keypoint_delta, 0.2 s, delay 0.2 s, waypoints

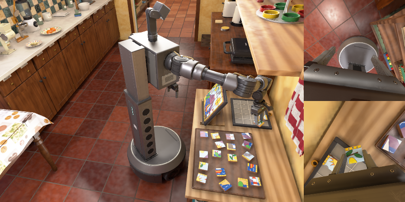R 641 1038 1018, 15 97 -20, -79 0 -61, 49. L 107 1183 1566, 0 100 0, 55 0 -84, 110. Base. Camera 1826, -5 63 78, 100 7 0

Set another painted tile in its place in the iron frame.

R555500602495500525532500503 L500500500 B500500500
